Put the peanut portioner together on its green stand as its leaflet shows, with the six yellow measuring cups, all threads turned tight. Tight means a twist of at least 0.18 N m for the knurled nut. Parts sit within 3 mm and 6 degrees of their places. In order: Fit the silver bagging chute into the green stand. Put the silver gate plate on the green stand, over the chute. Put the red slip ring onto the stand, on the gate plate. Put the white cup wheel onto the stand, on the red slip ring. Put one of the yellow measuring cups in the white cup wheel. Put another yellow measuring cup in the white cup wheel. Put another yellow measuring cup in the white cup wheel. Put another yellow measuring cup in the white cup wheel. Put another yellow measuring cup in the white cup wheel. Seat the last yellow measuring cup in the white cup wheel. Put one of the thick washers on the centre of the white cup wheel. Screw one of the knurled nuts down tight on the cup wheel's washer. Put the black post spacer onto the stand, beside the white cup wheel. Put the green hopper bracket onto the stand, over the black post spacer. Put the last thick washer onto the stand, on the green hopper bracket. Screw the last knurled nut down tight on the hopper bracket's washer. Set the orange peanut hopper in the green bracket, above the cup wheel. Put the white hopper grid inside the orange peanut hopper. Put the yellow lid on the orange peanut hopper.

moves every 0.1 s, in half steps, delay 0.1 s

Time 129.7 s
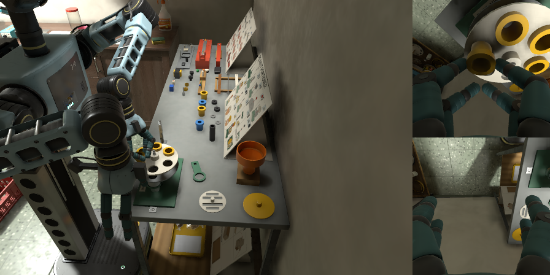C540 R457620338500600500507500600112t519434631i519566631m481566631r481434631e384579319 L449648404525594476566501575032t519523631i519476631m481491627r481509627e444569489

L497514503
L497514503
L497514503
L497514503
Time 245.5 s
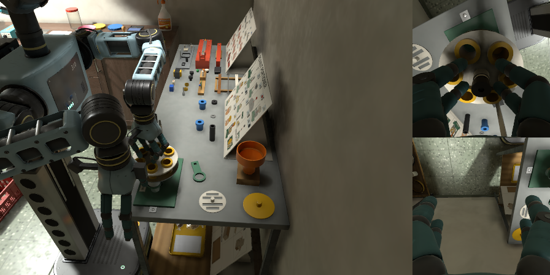C540 R457620338500600500507500600112t519434631i519566631m481566631r481434631e384579319 L455649408499600500406499535035t519526631i519475631m481474631r481526631e450592485

L520498504500348497500
L521498510500348497500
L518498513500348500500
L517500517500348500500
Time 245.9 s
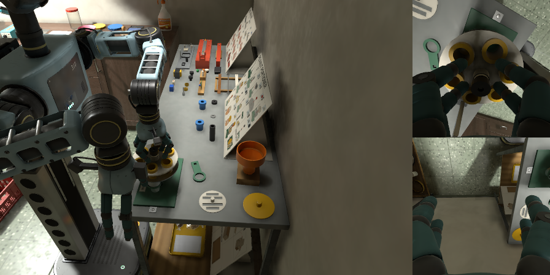C540 R457620338500600500507500600112t519434631i519566631m481566631r481434631e384579319 L458649409500600500407500464035t519526631i519475631m481474631r481526631e450591485

L514500520500348500500
L510498525501348498500
L505498525501348498500
L499498526500348500500
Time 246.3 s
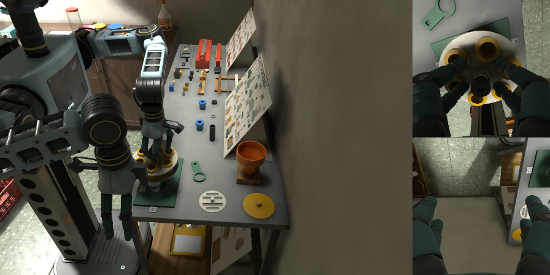C540 R457620338500600500507500600112t519434631i519566631m481566631r481434631e384579319 L461649411500600500463500407035t519526631i519475631m481474631r481526631e450589487

L493498526500348500500e500480518
L489498525500348500500e498476517
L485500524500348500500e497474516
L482500521500348500500
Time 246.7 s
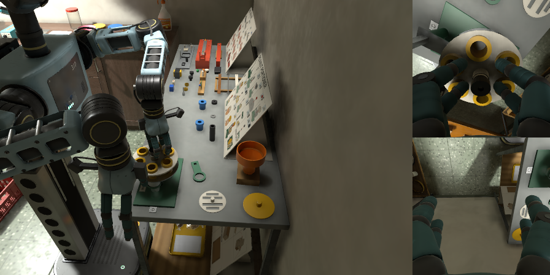C540 R457620338500600500507500600112t519434631i519566631m481566631r481434631e384579319 L460649415500600500552499415035t519526631i519475631m481474631r481526631e450586491

L478500516500348500500
L477498512502348501500
L474498506502348501500
L475498502502354501500
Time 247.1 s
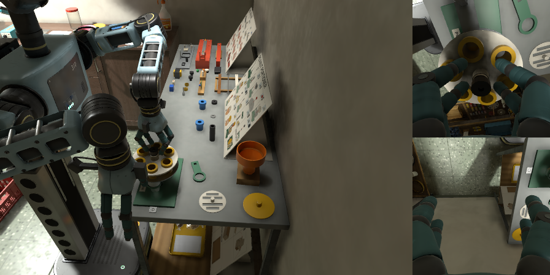C540 R457620338500600500507500600112t519434631i519566631m481566631r481434631e384580319 L457649417501600500598499481035t519526631i519475631m481474631r481526631e449582493

L477498499500372500500
L483498498500400500500t500491500i500510500m500509500r500491500
L487500500500436500500t500497499i500504499m500504499r500496499
Lt500498500i500502500m500502500r500498500
